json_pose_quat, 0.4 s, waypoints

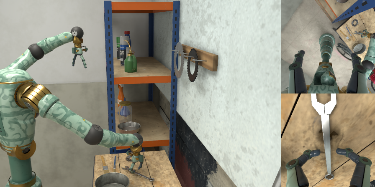R 378 -407 12, 0 0 -100, 100 -4 0, 26, tips 0 -18 84, 0 18 85. L 388 -9 507, 0 0 -100, 0 -100 0, 83, tips 0 50 96, 0 -49 97. Camera -548 -1143 749, 76 59 -27, 61 -79 0
{"right": {"position": [0.378, -0.407, 0.012], "rotation": [0.000, 0.720, 0.694, 0.002], "gripper": 0.026, "thumb": [0.000, -0.018, 0.084], "index": [0.000, 0.018, 0.085]}, "left": {"position": [0.388, -0.009, 0.507], "rotation": [0.001, -1.000, -0.001, 0.001], "gripper": 0.083, "thumb": [0.000, 0.050, 0.096], "index": [0.000, -0.049, 0.097]}}

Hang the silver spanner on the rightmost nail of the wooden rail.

{"right": {"position": [0.378, -0.406, -0.006], "index": [0.000, 0.018, 0.084]}, "left": {"rotation": [0.000, -1.000, -0.001, 0.000]}}
